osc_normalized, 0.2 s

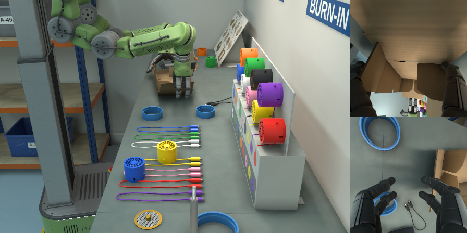R 476 -280 92, 0 27 -96, 4 96 27, 54, tips 18 -36 147, 18 35 146, -18 31 146, -18 -36 147. L 477 137 33, -16 -66 -73, 99 -13 -10, 126, tips 18 76 144, 18 -94 134, -18 -81 141, -18 102 129. Base. Camera 218 -1596 608, 16 89 -43, 98 -18 -2

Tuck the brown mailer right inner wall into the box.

[-0.006, 0.108, 0.015, 0.070, 0.006, -0.004, 0.10, 0.000, 0.000, 0.000, 0.000, 0.008, -0.001, 0.000, 0.015, 0.001, 0.000, 0.000, 0.000, 0.002, -0.001, -0.001, 0.000, 0.000, 0.000, -1.00, 0.000, 0.000, 0.000, 0.000, 0.000, 0.000, 0.000, 0.000, 0.000, 0.000, 0.000, 0.000, 0.000, 0.000, 0.001]
